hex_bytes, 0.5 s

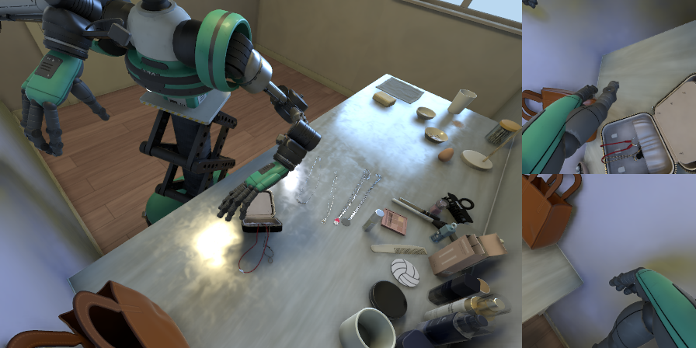R -320 331 372, 0 100 0, -36 0 -93, 96, tips 15 -12 123, 21 106 124, 4 106 125, -13 107 122, -28 104 102. L 50 518 329, 7 85 -52, 97 6 23, 33, tips 66 -94 79, 24 -140 101, 4 -146 110, -17 -130 111, -35 -100 101. Camera 621, 8 75 66, 99 -11 0

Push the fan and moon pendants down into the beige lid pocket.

800800800800800800000800800800800800800800800800800800800800800800800800800800800800FFF718A0C8B477DC4D96981BD4A74684ECB87A8887B6C817
